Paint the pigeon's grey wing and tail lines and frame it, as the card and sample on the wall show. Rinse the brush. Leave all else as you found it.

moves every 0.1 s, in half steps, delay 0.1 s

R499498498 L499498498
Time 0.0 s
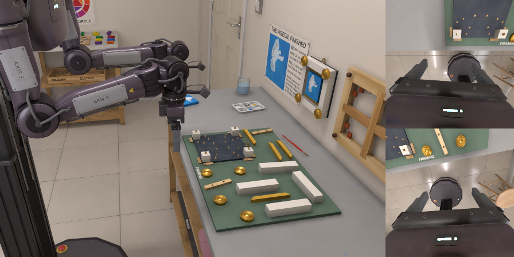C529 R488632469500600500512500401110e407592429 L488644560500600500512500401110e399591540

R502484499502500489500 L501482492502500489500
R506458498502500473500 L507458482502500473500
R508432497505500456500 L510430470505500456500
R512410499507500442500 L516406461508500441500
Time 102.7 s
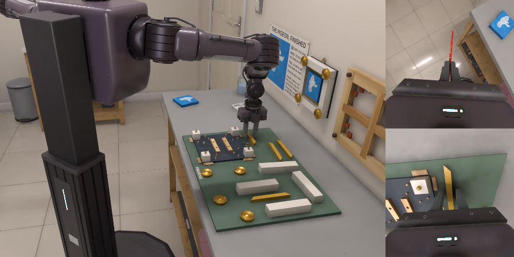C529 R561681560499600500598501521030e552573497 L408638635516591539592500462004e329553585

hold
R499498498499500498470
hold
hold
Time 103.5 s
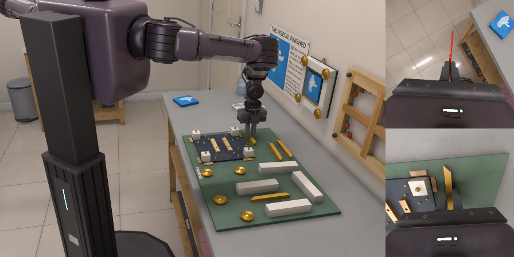C529 R561681560500600500598500521013e552573497 L408638635516591539592500462004e329553585

hold
R495468496e504480495
R483440490e510464483
R451436474
R417448460
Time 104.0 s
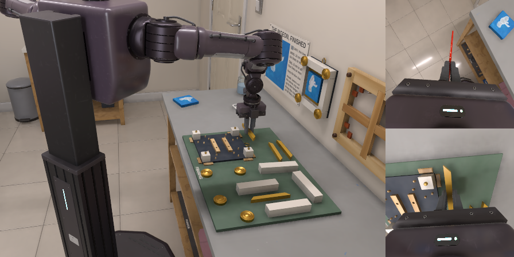C529 R558673559500600500598500521013e553569495 L408638635516591539592500462004e329552586

R398470454501502502500
R387490449
R385500446
R386500448e499506498
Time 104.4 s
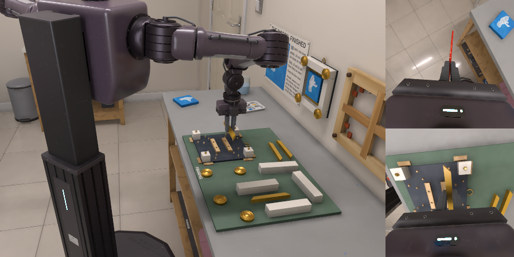C529 R535667548500600501598500520013e555567485 L408638635516591539592500462004e329552586

R387500449
R392498453
R413498460
R438500471
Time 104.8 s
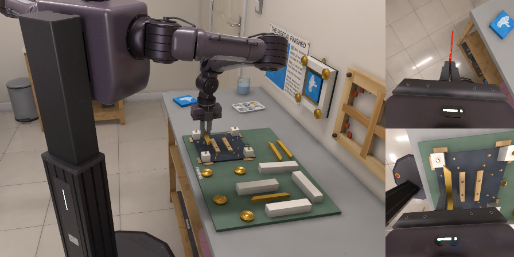C529 R511667538500600501598500520013e555569485 L408638635516591539592500462004e329552586

R468500484
hold
hold
hold
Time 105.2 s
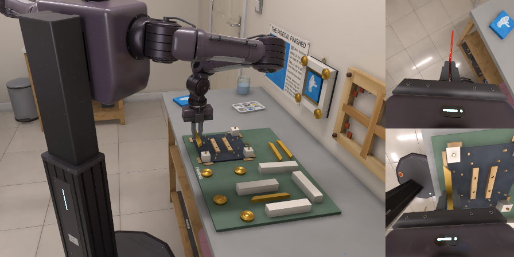C529 R505667535500600500598500520013e554571487 L408638635516591539592500462004e329552586

hold
R502516499
R504532499
R516538501
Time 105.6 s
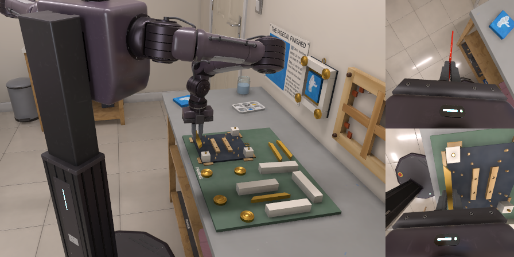C529 R505670535500600500598500520013e554571487 L408638635516591539592500462004e329552586

R525536504e499506498
R531524504
R531508504
R524500502
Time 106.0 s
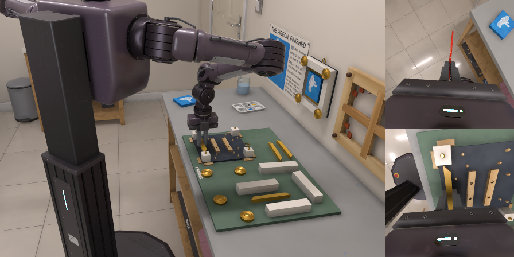C529 R512676537500600500598500520013e554573486 L408638635516591539592500462004e329552586

R516500501
R510502500
R506502501
R502506499
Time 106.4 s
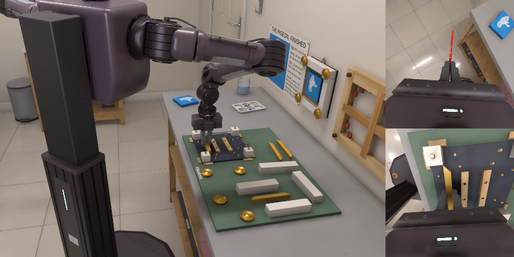C529 R514677537500600500598500520013e554573485 L408638635516591539592500462004e329552586

R499508498
R499510498
R499510498
hold
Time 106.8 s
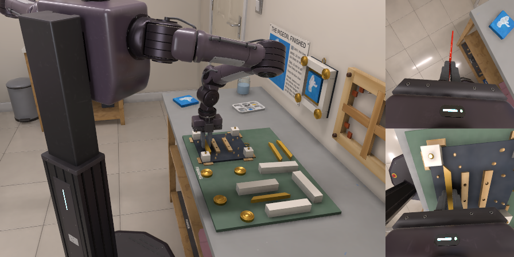C529 R514679537500600500598500520013e554573485 L408638635516591539592500462004e329552586

hold
R500500497500500500511
hold
hold
hold
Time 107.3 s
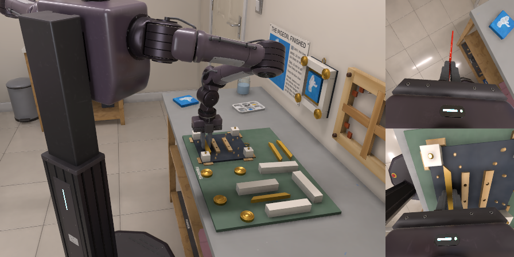C529 R514679537500600500598500520013e554574486 L408638635516591539592500462004e329552586

hold
hold
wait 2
R504474499502500499506
R518452497
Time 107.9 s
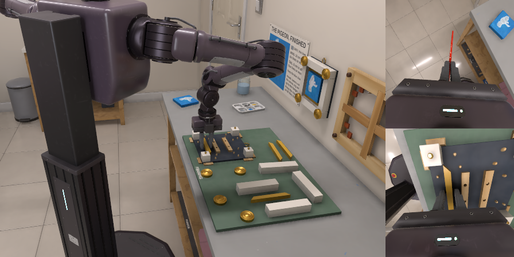C529 R514679537500600500598500520024e554574486 L408638635516591539592500462004e329552586

R554458492500502500500
R590474487500504500500
R609484486500504500500e503474450
R615486487
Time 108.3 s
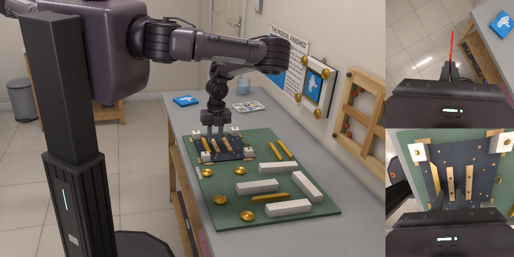C529 R526671536500600500598500519030e555569476 L408638635516591539592500462004e329552586

R615486487500504500500
R612488486
R612492486500504500500
R612498486
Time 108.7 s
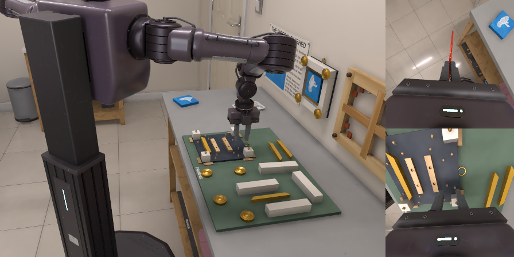C529 R551668533500600500599500516030e555565467 L408638635516591539592500462004e329552586

R608510487502504499500
R599522489e504500529
R578522491499502498500e502502533
R554514495
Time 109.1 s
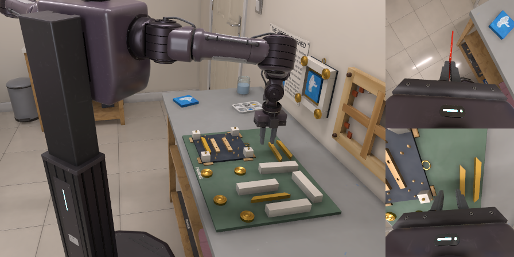C529 R575671530499600500599501514030e555565469 L408638635516591539592500462004e329552586

R524508495
hold
R498498497502502499500
hold
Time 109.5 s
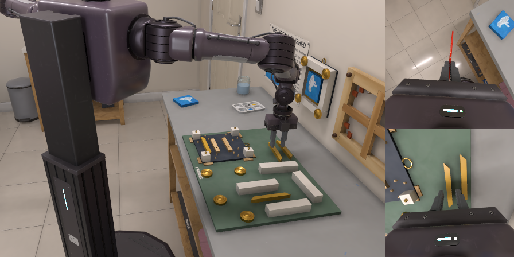C529 R583673530500600500599500513030e556566471 L408638635516591539592500462004e329552586

hold
hold
hold
R497500500
R496500501
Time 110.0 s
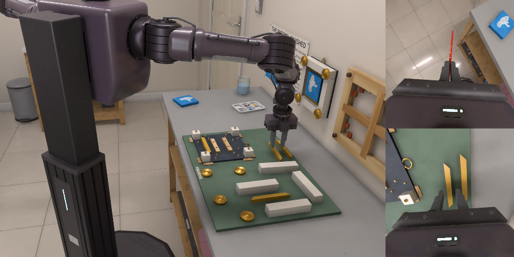C529 R583673530500600501599500513030e556566471 L408638635516591539592500462004e329552586

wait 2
R499498498
hold
R499506498
R497522500
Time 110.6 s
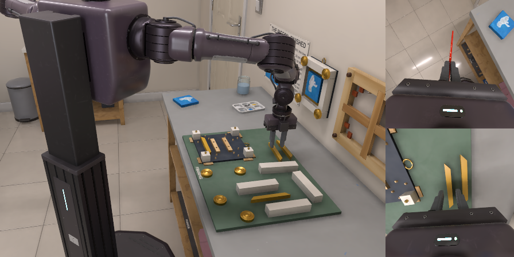C529 R583673530500600501599500513030e556566472 L408638635516591539592500462004e329552586

R497534500
R500534500
R498524501
R499508498
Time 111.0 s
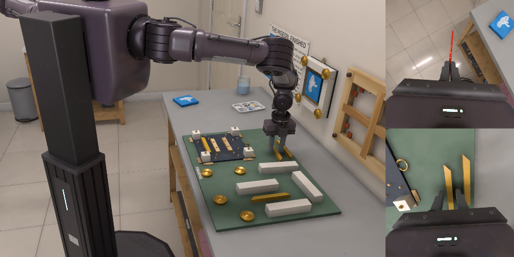C529 R583680530500600500599500513030e555569475 L408638635516591539592500462004e329552586

R499500498500500500500
R499498498500500500470
hold
hold
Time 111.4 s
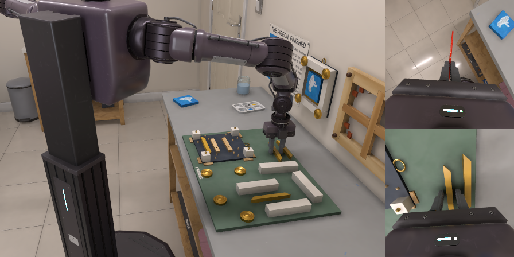C529 R582681530500600500599500513030e555569475 L408638635516591539592500462004e329552586

hold
hold
hold
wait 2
R493472498500494500500
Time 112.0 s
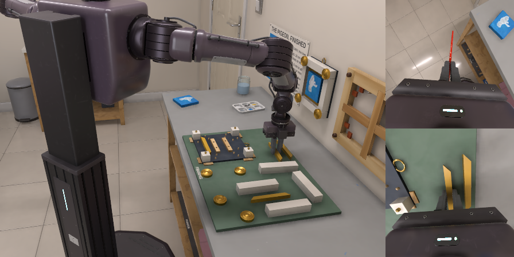C529 R582681530500600500599500513013e555569475 L408638635516591539592500462004e329552586

R484448495500486500500
R459450486500462500500
R433462478500436500500
R422468476500426500500
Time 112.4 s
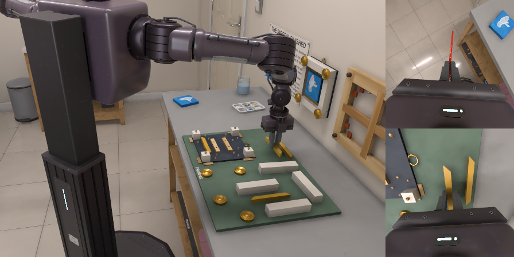C529 R576672529500600501594500534013e555564466 L408638635516591539592500462004e329552586

R421472474498424501500e496484468
R421484474498422501500e495488474
R422494476500422500500e495494476
R422500476500422500500
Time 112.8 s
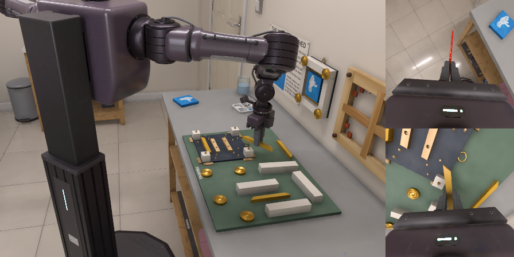C529 R561667524500600500564500576013e554562460 L408638635516591539592500462004e329552586

R422500476500424500500
R422498476500426500500
R426498478500430500500
R443500480498444501500
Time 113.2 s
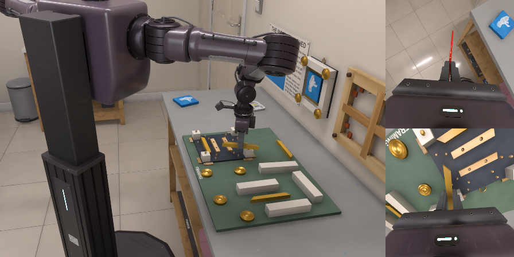C529 R544667519501600500511500599013e553562455 L408638635516591539592500462004e329552586

R460500487498460501500
R480500493501480502500
hold
hold
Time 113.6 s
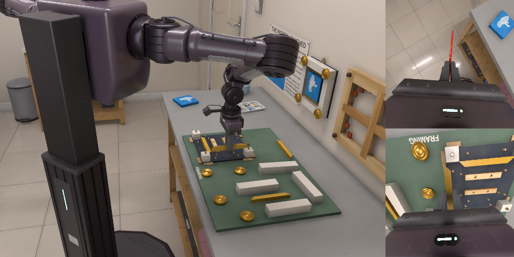C529 R534668516500600500479500598013e552563453 L408638635516591539592500462004e329552586

hold
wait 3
R500498497
hold
hold
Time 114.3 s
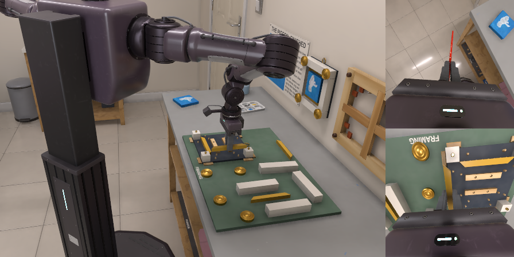C529 R535667516500600500480500598013e552563453 L408638635516591539592500462004e329552586

hold
R499514498
R496530501
R494538512e511504542
